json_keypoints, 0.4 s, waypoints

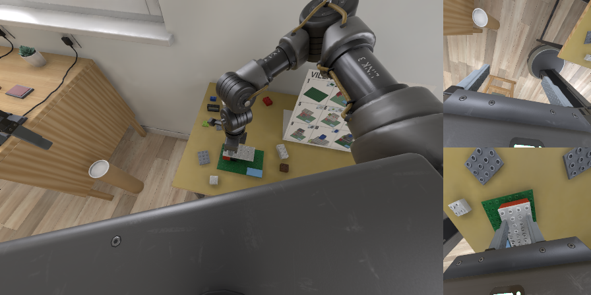R 383 -116 68, 1 -1 -100, 91 -41 1, 38. L 379 406 322, 0 0 -100, -33 -94 0, 110. Camera 108 -13 628, 45 -10 -89, -21 -98 0
{"right": {"points": [382.1, -114.9, 187.6, 356.8, -103.7, 67.3, 409.7, -127.7, 67.9]}, "left": {"points": [379.5, 406.6, 441.7, 358.1, 344.7, 322.0, 400.8, 467.5, 321.4]}}

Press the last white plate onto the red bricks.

{"right": {"points": [383.9, -115.9, 181.4, 357.0, -103.4, 61.6, 410.0, -127.1, 61.3]}, "left": {"points": [383.4, 406.0, 440.9, 361.6, 344.2, 321.2, 404.2, 467.0, 320.6]}}
